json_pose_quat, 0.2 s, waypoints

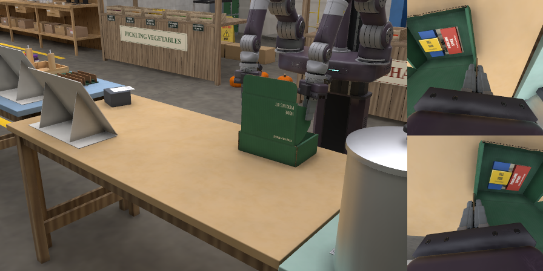R 478 -129 185, 15 5 -99, -31 95 0, 7. L 474 132 183, 14 -4 -99, 30 95 0, 7. Base. Camera 1780 775 662, -71 -61 -36, -65 76 0
{"right": {"position": [0.478, -0.129, 0.185], "rotation": [0.076, -0.157, 0.985, 0.012], "gripper": 0.007}, "left": {"position": [0.474, 0.132, 0.183], "rotation": [0.073, 0.150, 0.986, -0.011], "gripper": 0.007}, "base": [0.000, 0.000, 0.000]}

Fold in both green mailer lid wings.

{"right": {"position": [0.475, -0.122, 0.184], "rotation": [0.076, -0.092, 0.993, 0.007], "gripper": 0.000}, "left": {"position": [0.472, 0.125, 0.184], "rotation": [0.073, 0.085, 0.994, -0.006], "gripper": 0.000}, "base": [0.000, 0.000, 0.001]}
